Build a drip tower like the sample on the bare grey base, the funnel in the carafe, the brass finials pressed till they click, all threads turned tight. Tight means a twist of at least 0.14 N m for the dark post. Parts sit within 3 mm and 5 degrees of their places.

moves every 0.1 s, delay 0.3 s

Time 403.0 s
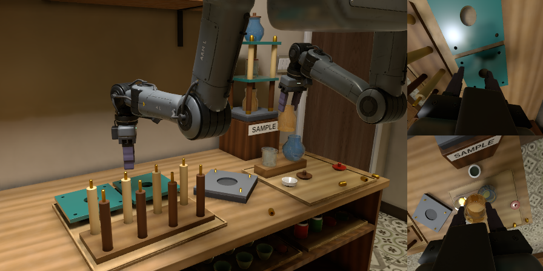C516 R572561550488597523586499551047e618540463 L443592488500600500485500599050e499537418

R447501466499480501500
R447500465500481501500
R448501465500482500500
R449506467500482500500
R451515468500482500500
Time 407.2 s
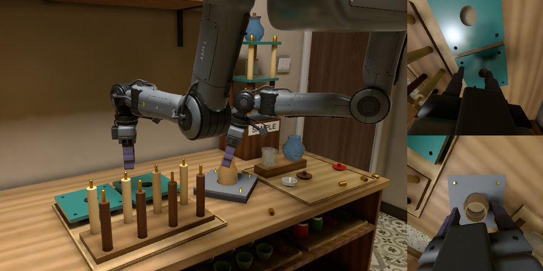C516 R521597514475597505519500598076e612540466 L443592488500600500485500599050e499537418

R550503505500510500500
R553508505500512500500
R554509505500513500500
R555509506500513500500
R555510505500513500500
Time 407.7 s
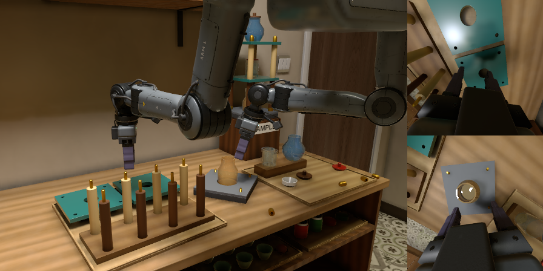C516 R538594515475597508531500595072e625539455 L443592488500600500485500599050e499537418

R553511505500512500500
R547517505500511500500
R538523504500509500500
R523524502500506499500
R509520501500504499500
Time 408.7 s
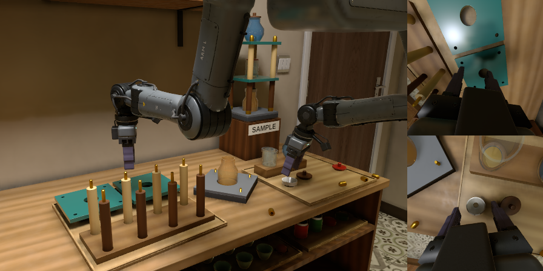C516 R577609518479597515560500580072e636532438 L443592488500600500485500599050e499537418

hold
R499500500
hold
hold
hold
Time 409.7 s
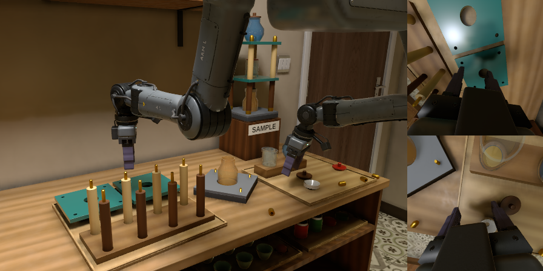C516 R579608518482598513559500580072e637532437 L443592488500600500485500599050e499537418

R523508493496498493500
R511506496498499497500
hold
hold
hold
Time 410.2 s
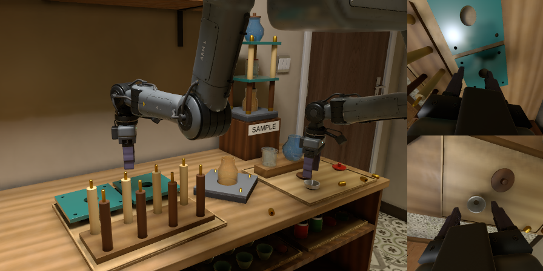C516 R595610512500600501556500583072e638531437 L443592488500600500485500599050e499537418

R501507500
R501514500
R500518501
R500520501
R500516500
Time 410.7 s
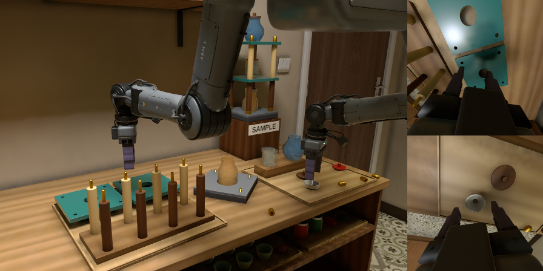C516 R595612512500600500556500583072e639532438 L443592488500600500485500599050e499537418

R500510499
R500505500
hold
R500500500
R500500500500500500476
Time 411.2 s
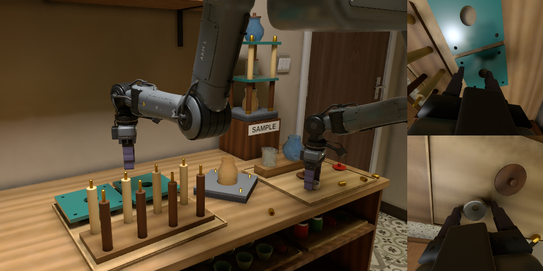C516 R595620512500600500556500583072e641532442 L443592488500600500485500599050e499537418

hold
R500500500
hold
hold
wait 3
R500500500500500500494
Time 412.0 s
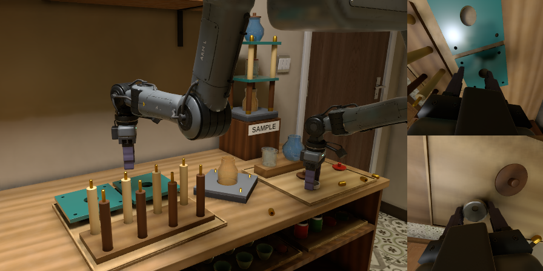C516 R595620512500600500556500583053e641532442 L443592488500600500485500599050e499537418

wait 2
R499490500500501500500
R495480500500503500500
R478477501499510500500
R459476503499517500500
R448475504500521500500
R446476504500523500500
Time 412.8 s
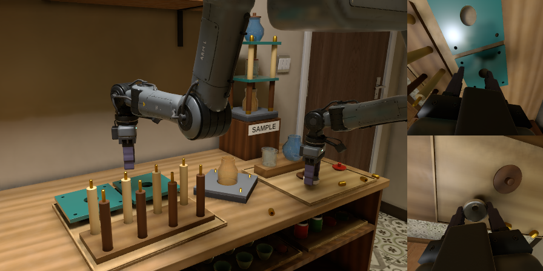C516 R589612512500600500565500576053e638533440 L443593488500600500485500599050e499537418

R446476503500525500500
R445476503500527500500
R445476504500528500500
R445476504500527500500
R445476503500526500500
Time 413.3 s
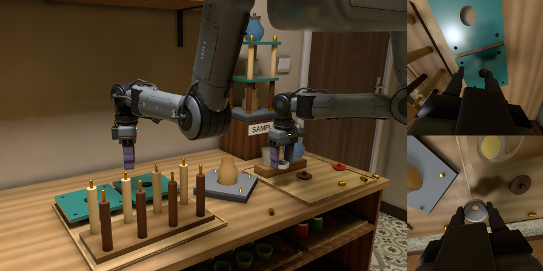C516 R562600514500600500590500543053e631538456 L443592488500600500485500599050e499537418

R446476502500525501500
R447480503500523501500
R452486503500520500500
R468500502500513500500
R486512501500507500500
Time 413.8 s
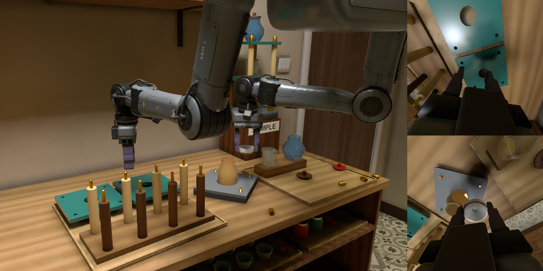C516 R532587516500600500600500495053e611539475 L443592488500600500485500599050e499537418

R497512499
hold
hold
hold
hold
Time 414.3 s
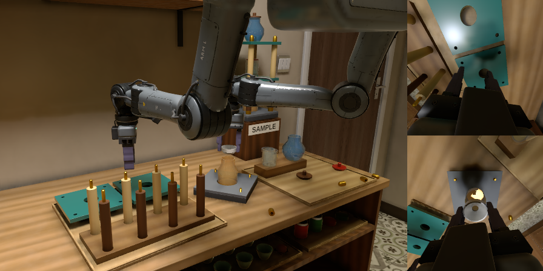C516 R522590517501600500598500481053e603538477 L443592488500600500485500599050e499537418

hold
R498502495
R497505490
R498506491
R499506496
R500506499
R500507499
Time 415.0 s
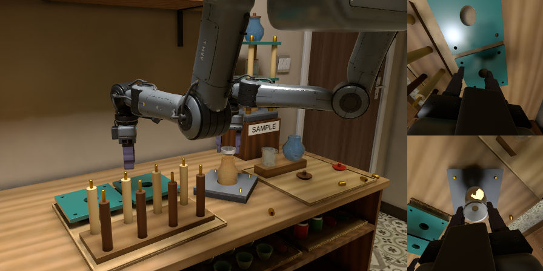C516 R522591514501600500598500481053e603538476 L443592488500600500485500599050e499537418

R500507499
R500507499
R500504500
hold
R500501500
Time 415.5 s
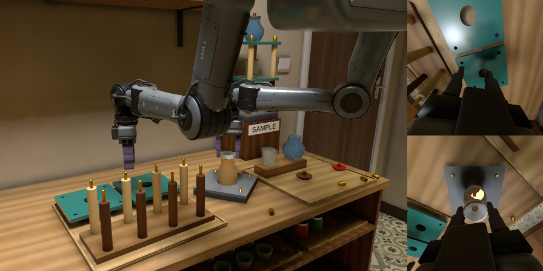C516 R522595513501600500598500481053e603538475 L443592488500600500485500599050e499537418

hold
R500501500500500500519
hold
hold
hold
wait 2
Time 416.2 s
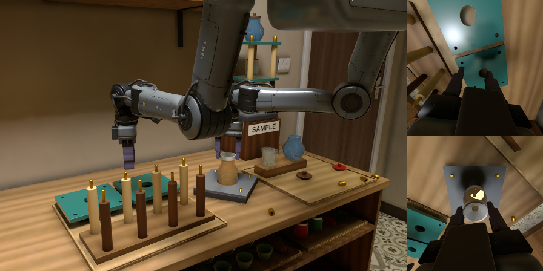C516 R522596513501600500598500481070e602538475 L443592488500600500485500599050e499537418

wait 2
R500491500
R503482501500501501500
R516480504500504500500
R532484507500507500500
R546494511500509500500
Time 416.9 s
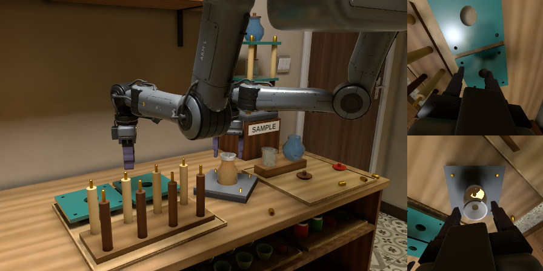C516 R522592514500600500598500481072e604538476 L443592488500600500485500599050e499537418

R553504512500510500500
R555509512500511500500
R556509513500512500500
R556508513500512499500
R555508513500512499500
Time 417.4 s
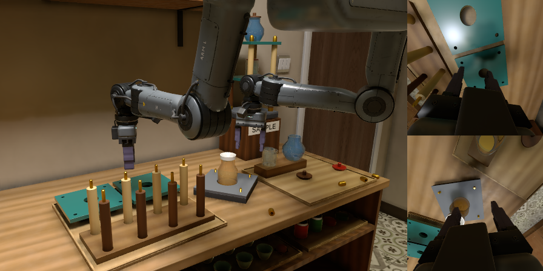C516 R547589519499600500593501464072e622540470 L443592488500600500485500599050e499537418

R554509513500512500500
R554509513500511500500
R553508512500510499500
R548507512500509499500
R534509509500506500500
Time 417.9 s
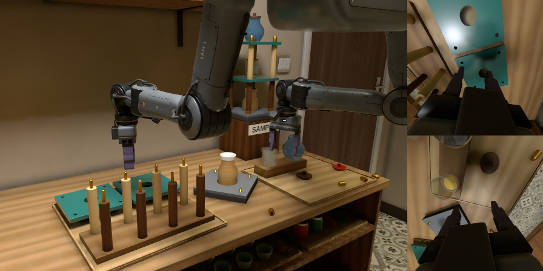C516 R578594526499600500583501444072e632538455 L443592488500600500485500599050e499537418

R519511504
R508507502
hold
hold
hold
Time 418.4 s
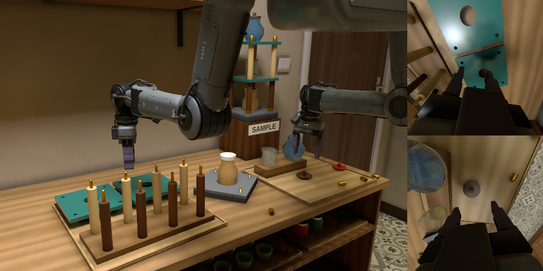C516 R594598529499600500577500436072e627537447 L443592488500600500485500599050e499537418

L500499500
R499495500e501495499 L500495500e500495500
R500487500e501487499 L500488500e500487500
R500483500e501481500 L500483500e500482500
R499484500500501500500e500483500 L500484500e500483500
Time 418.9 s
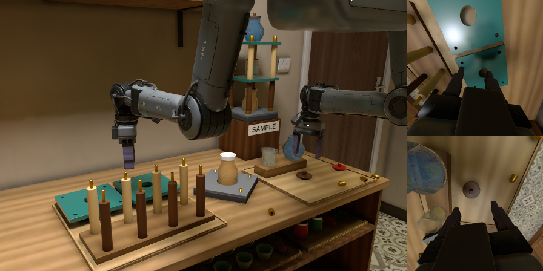C516 R594597529500600500577500436072e628536447 L443591488500600500485500599050e499537418

R500490500e500489499 L500490500e500489500
R500497500500500500500
hold
R500500500
hold
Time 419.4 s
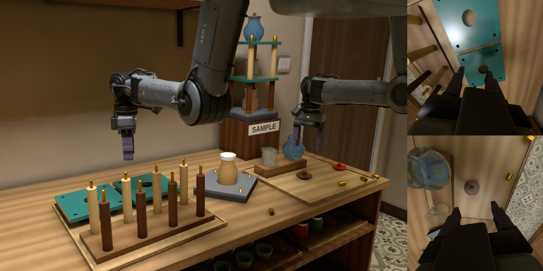C516 R594591529500600500577500436072e628529447 L443585488500600500485500599050e499530418

hold
L507494496500501500500
L516489491
L531490482500502500500
L545492475500504500500
L553493471500505500500
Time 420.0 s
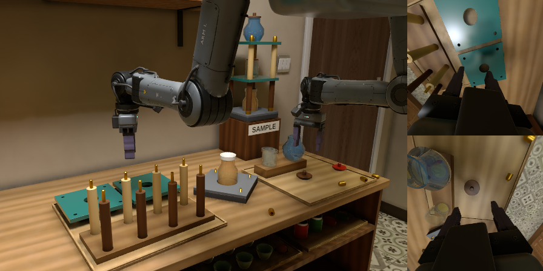C516 R594591530500600500577500436072e628529447 L447582486500600500486500599050e501531415

L555493470500505500500
L555493470499505500500
L555493469499505499500
L553493470500504499500
L550494473500504500500
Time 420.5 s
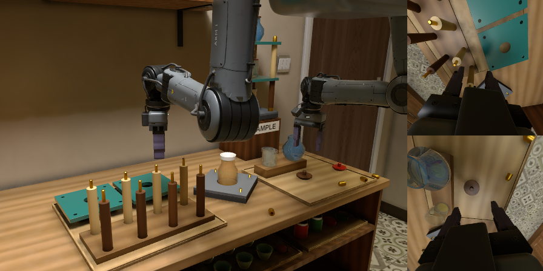C516 R594591529500600500577500436072e628529447 L475578471499600500495500600050e511531389

L537499480
L522504488500501499500
L510504495
hold
hold
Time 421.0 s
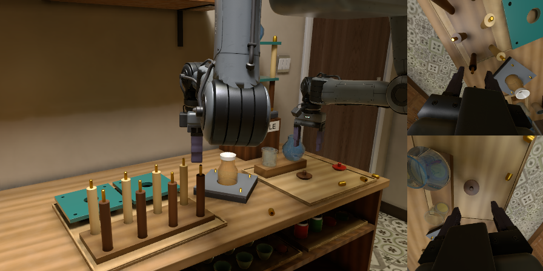C516 R594591529500600500577500436072e628529447 L497576458500600500500500600050e511526369

hold
hold
hold
L500508500
L500517500
L501527500
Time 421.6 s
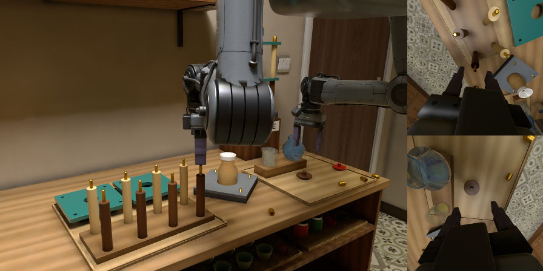C516 R594591529500600500577500436072e628529447 L498577457500600500500500600050e511526369

L500533500
L500533500
L500530500
L500522500
L500514500
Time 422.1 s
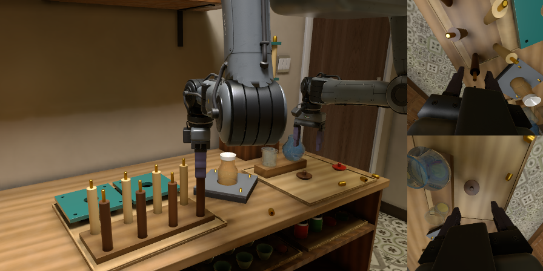C516 R594591529500600500577500436072e628529447 L498590457500600500500500600050e519526371

L500506500
L500502500
hold
L499500500500500500460
L499499500500500500460
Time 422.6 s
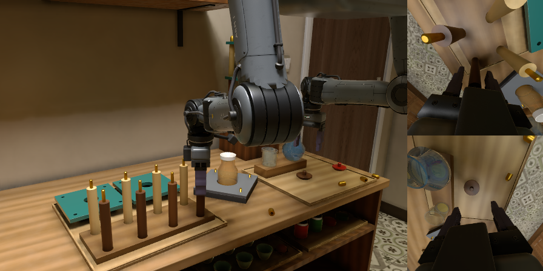C516 R594591529500600500577500436072e628529447 L498599458500600500500500600050e522527373

L500499500500500500460
hold
hold
L500500500500500500463
hold
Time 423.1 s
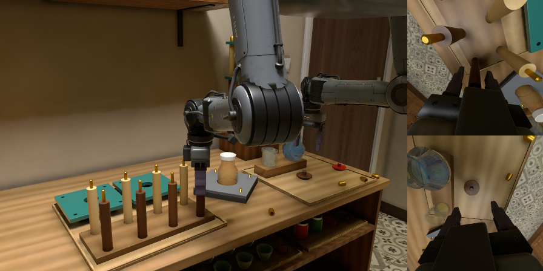C516 R594591529500600500577500436072e628529447 L498599458500600500500500600037e522527373

hold
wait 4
L500491500
L500482500
L500479500
L500480500
